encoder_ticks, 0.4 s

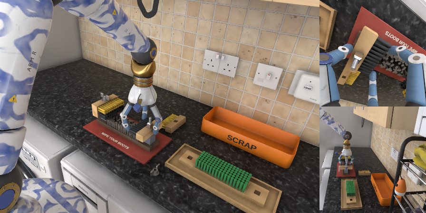R joints -18 28 -14 103 8 51 -90, 509 50 80, -1 -1 -100, 0 100 -1, 82, tips 0 -55 147, 40 23 146, -40 23 146. Torso joints 573. Base. Camera 25 -342 526, 71 48 -51, 59 -81 6
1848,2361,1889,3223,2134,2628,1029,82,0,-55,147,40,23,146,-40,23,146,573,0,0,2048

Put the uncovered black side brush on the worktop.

1848,2361,1889,3223,2134,2628,1029,69,0,-50,147,33,18,146,-33,18,146,573,0,0,2048
